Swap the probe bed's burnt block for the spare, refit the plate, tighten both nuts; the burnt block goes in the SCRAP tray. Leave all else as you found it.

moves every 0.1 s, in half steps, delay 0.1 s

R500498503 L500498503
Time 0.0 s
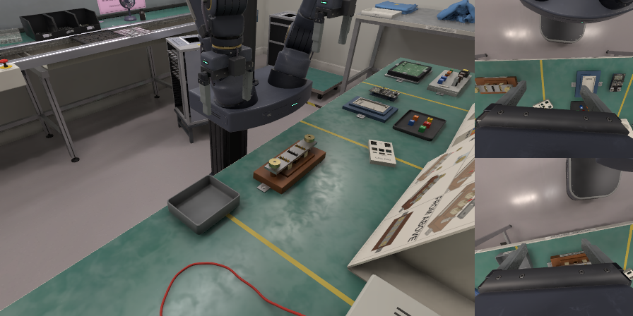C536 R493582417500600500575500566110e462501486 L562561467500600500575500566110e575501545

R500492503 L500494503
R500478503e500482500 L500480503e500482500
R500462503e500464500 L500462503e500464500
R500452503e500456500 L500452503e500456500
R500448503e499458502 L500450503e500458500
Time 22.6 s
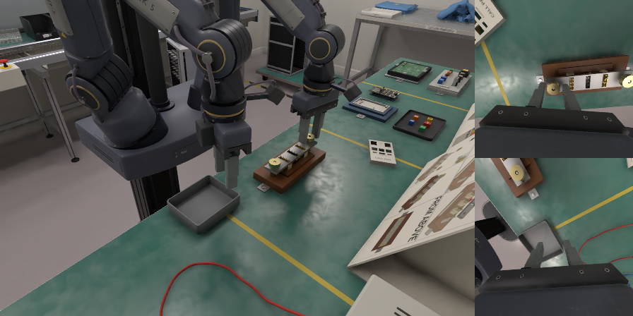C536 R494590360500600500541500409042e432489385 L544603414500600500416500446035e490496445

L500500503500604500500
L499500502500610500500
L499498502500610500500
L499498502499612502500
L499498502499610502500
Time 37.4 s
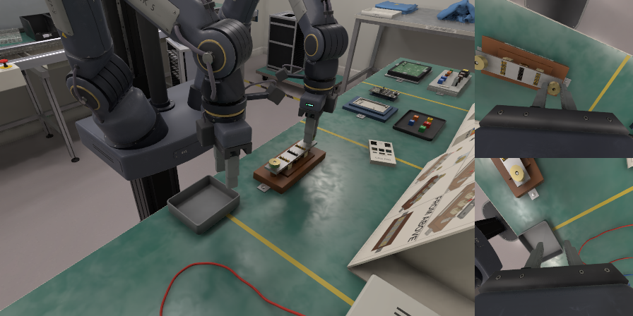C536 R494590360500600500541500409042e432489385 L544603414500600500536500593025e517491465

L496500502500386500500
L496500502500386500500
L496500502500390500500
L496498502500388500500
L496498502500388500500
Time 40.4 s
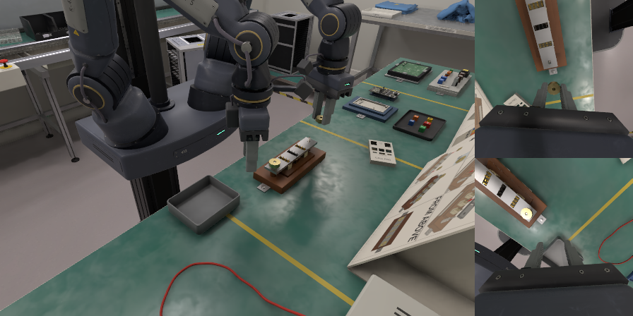C536 R507590374499600500502500400042e443489391 L552594423500600500459500591025e510488468

R551510558500546500500e582510635 L512498517500586500500
R542514547500536497500e572522622 L510498516500588500500
R526524526500522497500e548522572 L513498516500598500500
R508526509498510499500e529516528 L513498516500604500500
R500516503e517510514 L513498516500608500500
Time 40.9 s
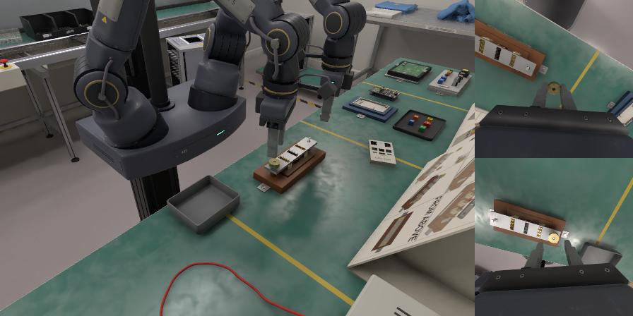C536 R519594388500600500464500407042e461493418 L556594427500600500544500590025e517489476

Re508504509 L513502518500608500500
L513510518500608500500
L512532514500588500500
L507568508500554500500
L500586503500522500500
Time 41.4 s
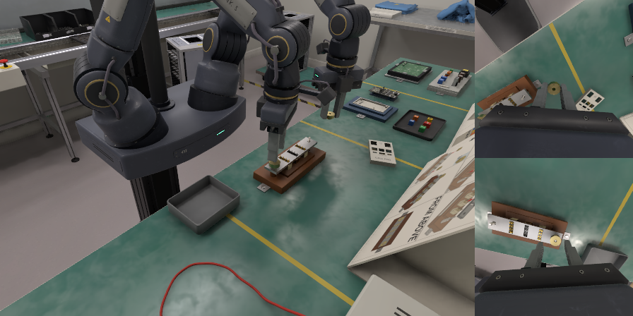C536 R520596388500600500463500407042e463494421 L560598431500600500599500516025e523490481

L497576500
L497550500498502499500
L499524502
L499510502500500500517
R497500500
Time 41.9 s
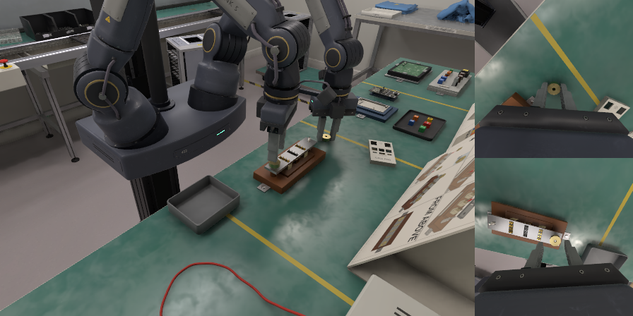C536 R520596388500600500463500407042e463494421 L560614432500600500600500506025e530496473

L497500500
hold
hold
hold
hold
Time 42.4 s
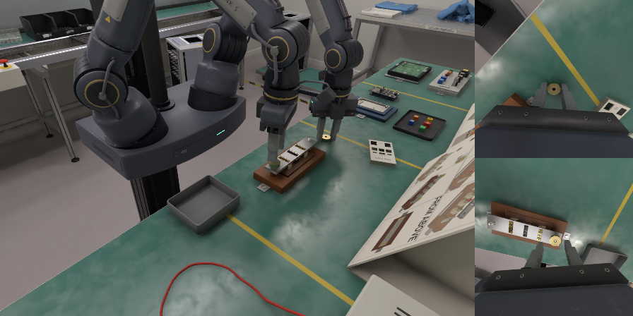C536 R520596388500600500463500407042e463494421 L560615432499600500600501506034e531496472

hold
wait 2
R496508499e509506502 L497494500
R495520496e517512508 L497488500
R497528497e524516514 L499482502
R497528500e526518516 L500478500
